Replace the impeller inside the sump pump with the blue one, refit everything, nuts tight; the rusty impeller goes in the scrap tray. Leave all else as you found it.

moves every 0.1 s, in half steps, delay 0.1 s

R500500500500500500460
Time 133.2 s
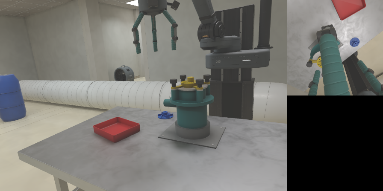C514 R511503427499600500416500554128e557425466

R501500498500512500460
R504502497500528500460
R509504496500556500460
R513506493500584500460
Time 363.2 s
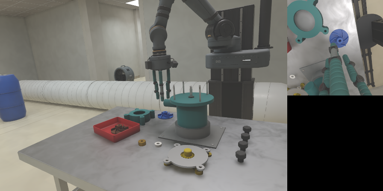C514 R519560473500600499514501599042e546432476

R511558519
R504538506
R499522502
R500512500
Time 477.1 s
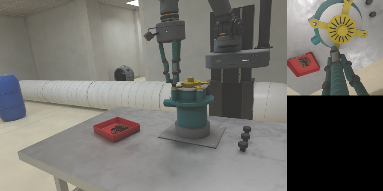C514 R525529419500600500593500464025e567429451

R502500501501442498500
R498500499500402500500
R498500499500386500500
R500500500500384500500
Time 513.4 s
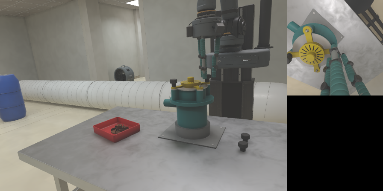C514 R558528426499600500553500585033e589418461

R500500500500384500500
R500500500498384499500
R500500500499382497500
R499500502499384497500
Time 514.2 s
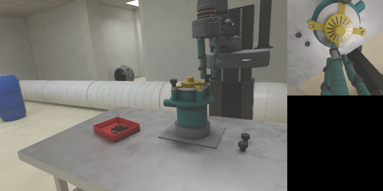C514 R558528426499600500406499535033e583418465

R498500499499382497500
R497502501500384500500
R500500500500384500500
R502500501499382497500
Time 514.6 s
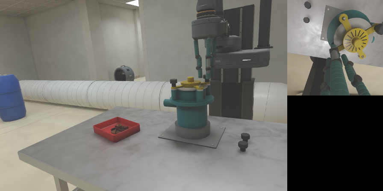C514 R558529426499600500414500449033e580418467

R500500500499384497500
R498500499500382500500
R500500500500386500500
R500500500498406499500
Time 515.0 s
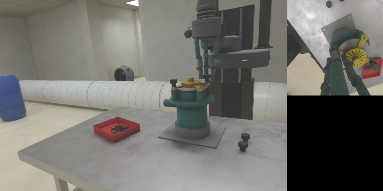C514 R558528426500600500486500401033e577418469

R500500500498430499500
R500500500500462500500
R500500500500488500500
hold
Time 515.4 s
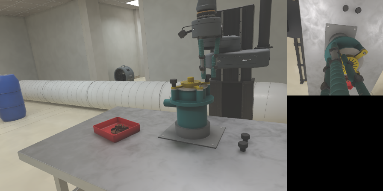C514 R558528426500600500529500404033e575418470

hold
R500500500500506500483
R500500500500520500500
R500500500500558500500
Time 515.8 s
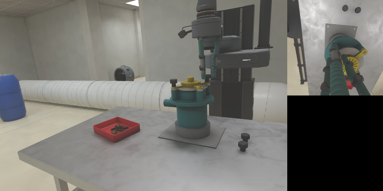C514 R558528426500600500525500403032e575418470

R500500500500596500500
R498500499502614501500
R500500500502618501500
R499500502500618500500
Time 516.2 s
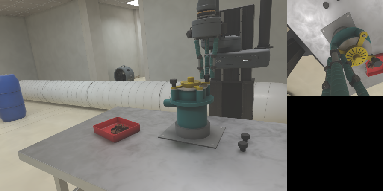C514 R558529426500600500455500410026e577418469

R499500502500618500500
R499498502500616500500
R500498500500616500500
R500498500502616501500
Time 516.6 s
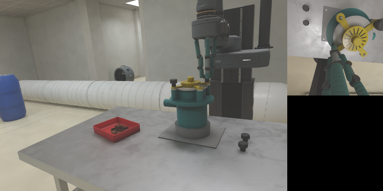C514 R558529426500600500402500478025e579418467

R500498500502616501500
R500498500502618501500
R500498500500616500500
R502498501500616500500
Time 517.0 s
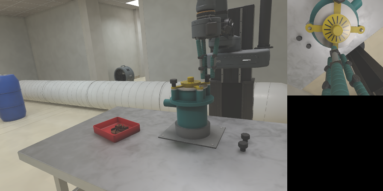C514 R558529426500600500422500562025e582418465

R502498501502616501500
R502498501502618501500
R501498498502618501500
R501498498502618501500
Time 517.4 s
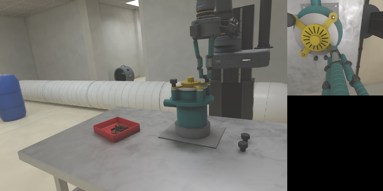C514 R558529426500600500498500600025e585418463

R501498498502616501500
R501498498502616501500
R501498498502616501500
R501498498502616501500
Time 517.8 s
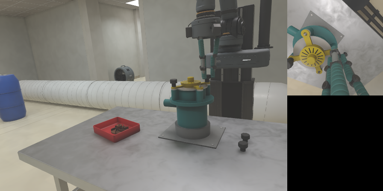C514 R558529427500600500576500565025e588418461

R501498498502614501500
R501498498502594501500
R501498498502572501500
R501498498500542500500
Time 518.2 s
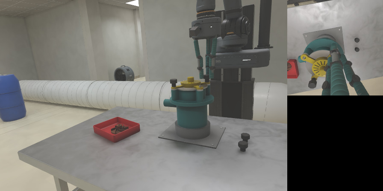C514 R558529427500600500600500495025e591419460

hold
hold
R501498498500506500517
hold
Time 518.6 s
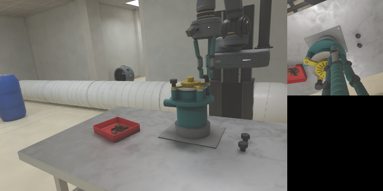C514 R558529427500600500599500484025e591419459

hold
hold
hold
R499500502500498500500
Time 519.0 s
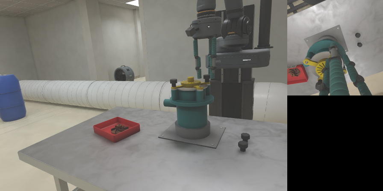C514 R558528426500600500598500481042e592419459

R499494502500488500500
R500488500500472500500
R500480500500452500500
R500472496500434500500
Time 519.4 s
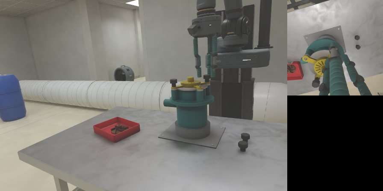C514 R558527426500600500600500497042e592418460

R507462477501424498500
R514458453501420498500
R525482423500420500500
R534516401500418500500
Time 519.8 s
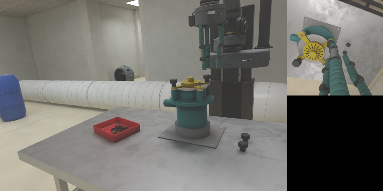C514 R560519419500600500586500552042e593418461

R535546394498418499500
R533566402498420499500
R528584418498420499500
R524596429498418499500
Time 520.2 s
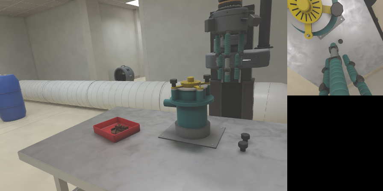C514 R568529398500600501540499592042e590424445

R519606440496418498500
R514610453496420498500
R510612467496420498500
R506608479496420498500
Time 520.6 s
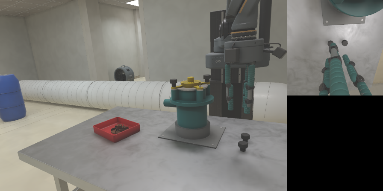C514 R572553386500600502479498598042e586437427

R504590488496424498500
R501564494496432498500
R498540499497450501500
R500524500497470501500
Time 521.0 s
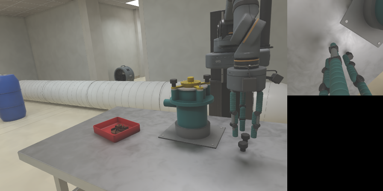C514 R572570384500600501431499573042e583449418

R502512501498486499500
R500504500
hold
hold
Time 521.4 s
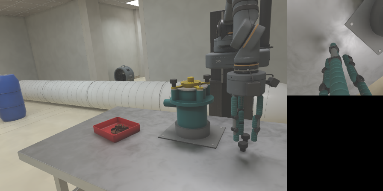C514 R573572384500600500424500566042e583451417

R500508500
R500518500
R500526500
R498526499
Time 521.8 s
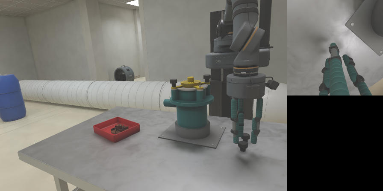C514 R572575384500600500425500566042e582452416

R500522500
R500516500
hold
hold
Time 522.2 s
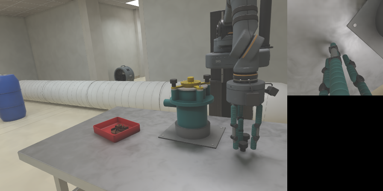C514 R572579384500600500425500566042e582456414

hold
R500500500
R500500500500500500474
hold
R500500500
